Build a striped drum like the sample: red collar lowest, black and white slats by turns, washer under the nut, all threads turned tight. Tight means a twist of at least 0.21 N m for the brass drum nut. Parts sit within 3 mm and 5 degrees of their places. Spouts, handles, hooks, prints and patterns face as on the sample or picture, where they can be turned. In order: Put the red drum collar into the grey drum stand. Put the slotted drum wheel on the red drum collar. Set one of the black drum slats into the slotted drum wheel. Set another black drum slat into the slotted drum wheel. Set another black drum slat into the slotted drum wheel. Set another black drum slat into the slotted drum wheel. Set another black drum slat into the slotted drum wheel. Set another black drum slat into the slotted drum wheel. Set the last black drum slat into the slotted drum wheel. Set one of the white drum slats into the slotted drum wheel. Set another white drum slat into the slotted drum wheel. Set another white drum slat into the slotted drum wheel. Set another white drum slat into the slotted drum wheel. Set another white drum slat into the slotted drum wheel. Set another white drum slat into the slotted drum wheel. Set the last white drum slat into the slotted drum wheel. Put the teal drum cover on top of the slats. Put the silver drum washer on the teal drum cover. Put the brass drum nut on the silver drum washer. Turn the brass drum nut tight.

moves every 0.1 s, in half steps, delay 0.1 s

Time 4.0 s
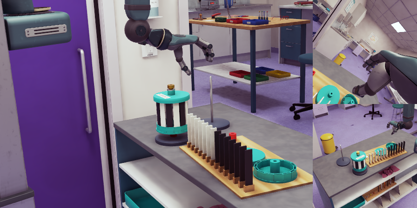C514 R531566626543588519584453527062t515508624i521585626m504585625e482445602

B564502538
R498500501 B566502539
B565502537
B560502535
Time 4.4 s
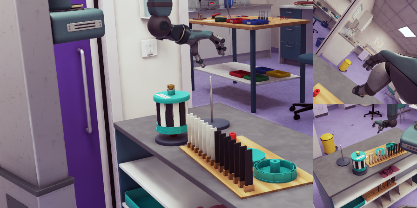C514 R544566657541588523581453536062t515508624i521585626m504585625e498445627

B552502531
B542501524
B529501516
R498498494 B516501508
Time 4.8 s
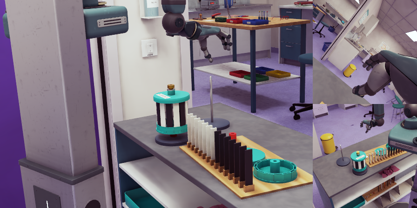C514 R553567682538588526578454542062t515508624i521585626m504585625e509445649

hold
hold
hold
R501500502
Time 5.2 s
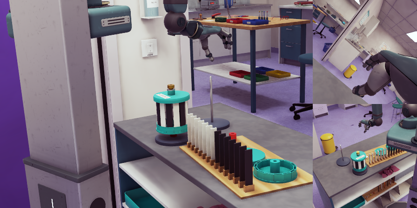C514 R553566684538588527577453543062t515508624i521585626m504585625e511445653

hold
hold
hold
B500500500
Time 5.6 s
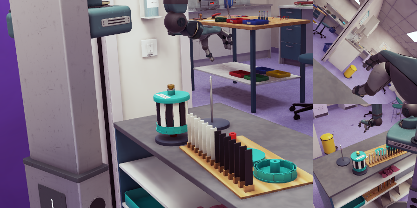C514 R554567684538588527577453543062t515508624i521585626m504585625e511445653

R500506500e500506500
R500516500e500516500
R500528500e500528500
R500538500e500538500
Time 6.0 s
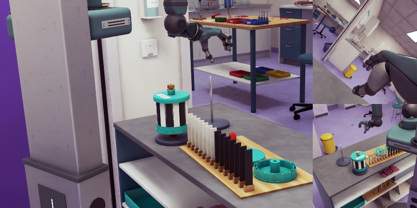C514 R554569684538588527577453543062t515508624i521585626m504585625e512447653

R500546500e503546501
R500552500e505552502
R500550500e505550502
R500544500e500544500
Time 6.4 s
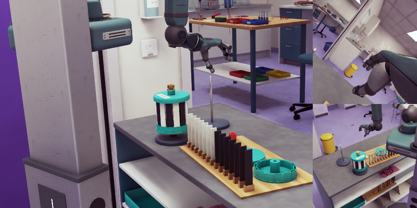C514 R554579684538588527577453543062t515508624i521585626m504585625e512456654

R500542500e500542500
R500542500e500542500
R500542500e500542500
R500540500e497540499
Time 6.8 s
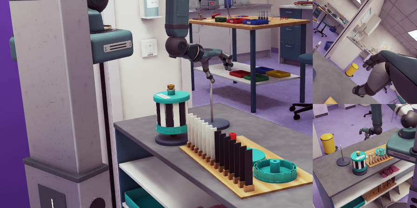C514 R554588684538588527577453543062t515508624i521585626m504585625e512465654

R500542500e499542498
R500544500e500544500
R500546500e502546499
R500546500e500546500
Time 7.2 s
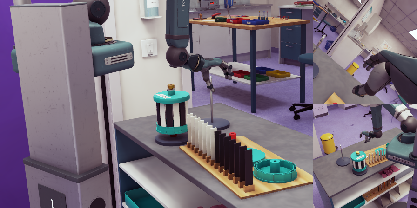C514 R554597684538588527577453543062t515508624i521585626m504585625e512474654

R500544500e500544500
R500542500e500542500
R500540500e500542500
R500538500e499538498
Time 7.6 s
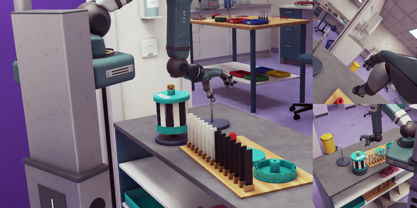C514 R554606684538588527577453543062t515508624i521585626m504585625e512483654

R499538498e499538498
R499540498e500540500
R500542500e500542500
R500538500e497538499
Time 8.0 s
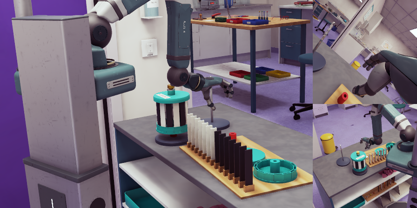C514 R554614684538588527577453543062t515508624i521585626m504585625e512491654

R500530500e494530496
R500518500e494520496
R500508500
hold
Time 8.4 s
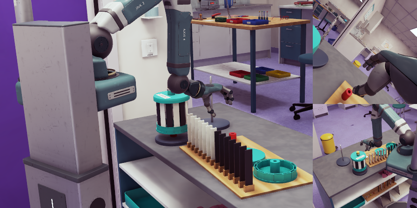C514 R554619684538588527577453543062t515508624i521585626m504585625e511498653

hold
hold
R500502500
R502504499501500502500t500506500i500496500m500495500
R508510499503504509500
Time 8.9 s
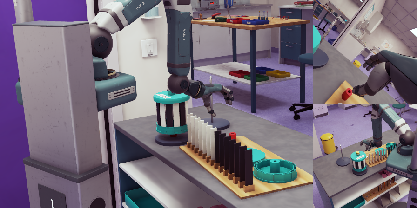C514 R554620684538588527577453543062t515508624i521585626m504585625e511498653

R516520498505510519500t500506500i500496500m500495500
R529538498510522539500t500505500i500495500m500495500
R542556497516532554500i500495500m500495500
R546566498515538558500t501500500i500499500m500499500
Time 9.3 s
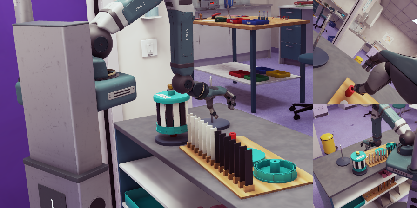C514 R556624684527592528587464535051t515514624i521581626m504580625e512499652

R544568497512540555500t501505500i500497500m500498500
R530556495508530540500t500499500i500499500
R516540496503516520500t500505499i500495499m500497499
R507520495500506506500t499500500i500499500m500499500
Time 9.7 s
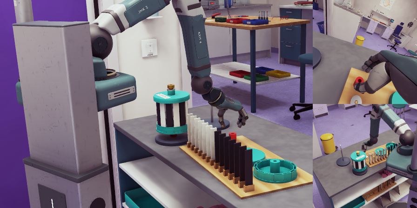C514 R563638684500594534600497508044t516518624i521577626m504577625e517504651

hold
R501500497m500501500
R500500500500500500500t500499500
R500500500
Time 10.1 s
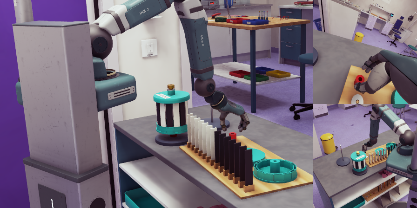C514 R564640684498594534600500506043t515518624i521576626m504576625e518506651

hold
R500506500
R498514501
R498526501
R501532502
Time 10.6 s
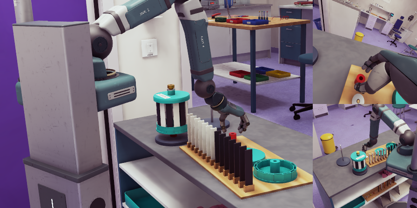C514 R564642684498594534600500506044t515517624i521576626m504576625e518507651

R501528502
R500520500
R499510498
hold
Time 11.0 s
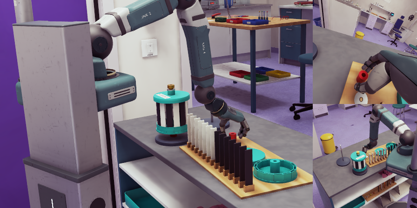C514 R564647684498594534600500506044t515517624i521576626m504576625e520512652

R500500500
hold
Rt500506500i500493500m500495500
Rt500512500i500487500m500489500
Ri500487500m500489500
Rt500511500i500494499m500489500
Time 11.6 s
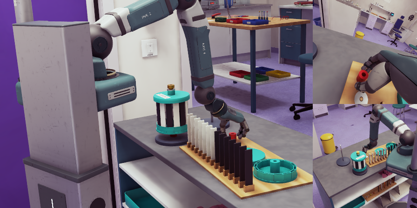C514 R564647684498594534600500506034t515522624i521570626m504572625e520513652

Rt500498500m500495500
Rt500500499i500497499m500501500
Rt501506498i500493499m500500499
Rt501514496i500491498m500498498
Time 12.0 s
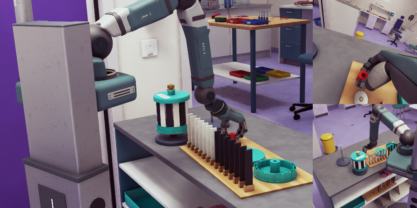C514 R564647684498594534600500506024t515525625i521565625m504564626e520513652

Rt501512497m500497499
Rt501509498i499494498m500498499
Rt501510498i499493498m500498499
hold
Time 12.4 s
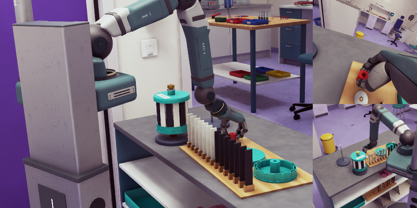C514 R564647684498594534600500506021t515528624i522563625m504565625e520513652

hold
hold
hold
R500494500
R500486500
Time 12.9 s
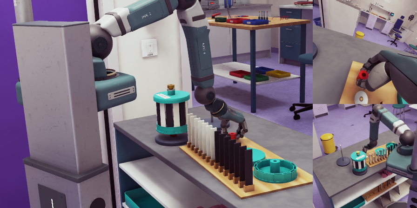C514 R564647684498594534600500506021t515528624i521563625m504565624e520513652

R498472507500498500500
R496456518500496500500
R490432542500492500500
R485416563500486500500
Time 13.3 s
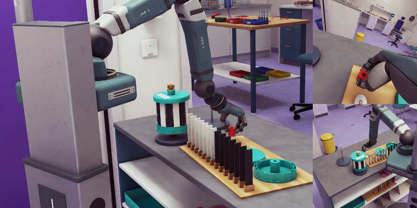C514 R564640687497594534600500508021t515528624i521563625m504565624e518508652

R482406577500484500500
R479406582500484500500
R480406584500484500500t501511497i499491497m500497499
R479406587500484500500t501513496i499490497
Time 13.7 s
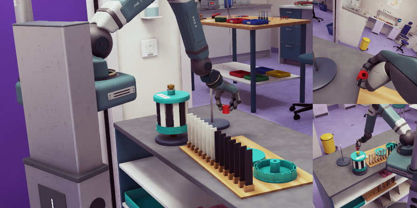C514 R560621702494594534598500519021t515528624i521563625m504565624e507494654

R476410592500484500500t501515496i499489497m500496499
R475414594500484500500t501513496i500491497
R477420598500484500500t501514496i500489497
R478426602500484500500
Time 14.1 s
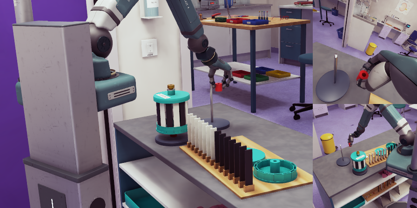C514 R556603720490594533595500530020t515528624i521563625m504564625e497485656

R478440598500484500500
R481454586500486500500
R486480561
R492500537502496499500
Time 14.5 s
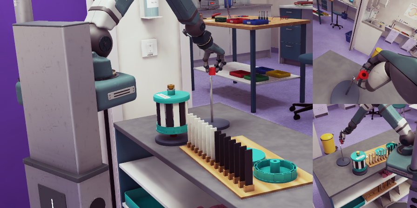C514 R552591739486594531592500540020t515528624i522563626m504564625e491483659

R495508517
hold
R498500501500500500500
hold
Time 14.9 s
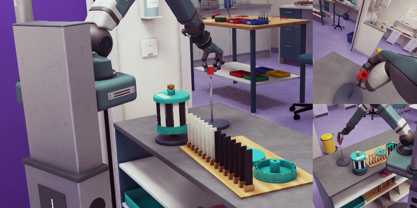C514 R551592742486594531591500541020t515528624i522563626m504564625e491484662

hold
R500508500501498497500
R500514500
R500518500
R501520502
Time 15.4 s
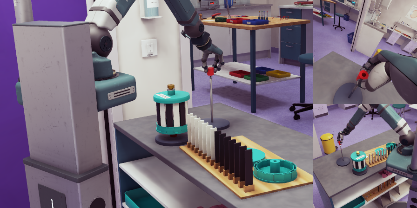C514 R551594742487594532591499542020t515528624i522563626m504564625e491485662

R500520500
R500520500
R502524499
R502528499
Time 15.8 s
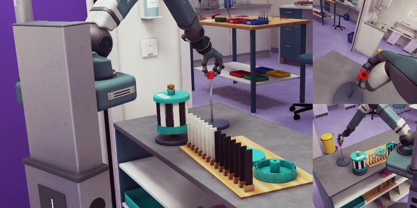C514 R551598742487594532591499542020t515528624i522563626m504564625e492487664

R500540500
R500552500
R500560500
R502564499
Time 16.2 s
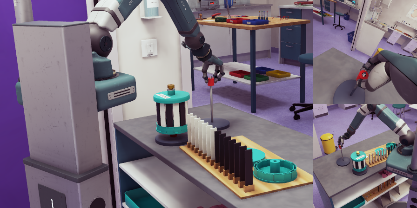C514 R551606742487594531591499542020t515528624i522563626m504564625e495492667

R499564498
R500562500
R500562500
R501564497
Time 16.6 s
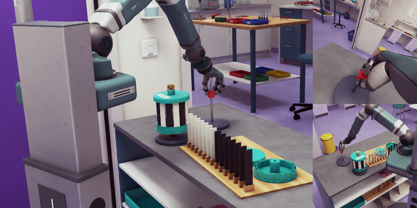C514 R551619742487594532591499542020t515528624i522563626m504564625e498501671

R502562499
R500562500
R500562500
R501562497
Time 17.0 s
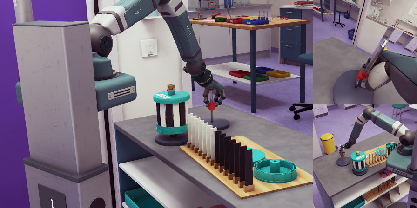C514 R551632742487594531591499542020t515528624i522563625m504564625e502510674

R502552499
R499542498
R500530500
R502520499
